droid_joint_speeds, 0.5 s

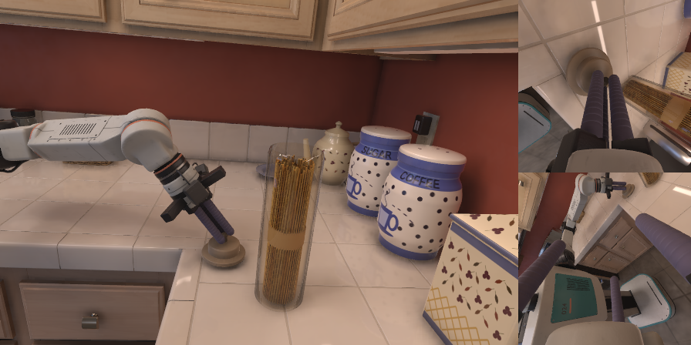R joints 155 69 45 127 8 -52 132, 432 -71 287, 1 94 -34, 100 -3 -5, 116. L joints 150 96 39 118 52 79 94, 593 483 56, 60 0 -80, 80 0 60, 12. Torso joints 676. Camera 603 -97 402, 9 94 -34, 99 -6 8

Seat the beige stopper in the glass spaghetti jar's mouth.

[0.00, 0.00, 0.00, 0.00, 0.00, 0.00, 0.00, 0.00, 0.02, -0.05, 0.01, -0.03, 0.04, 0.02, -0.01, 1.00, 0.000]
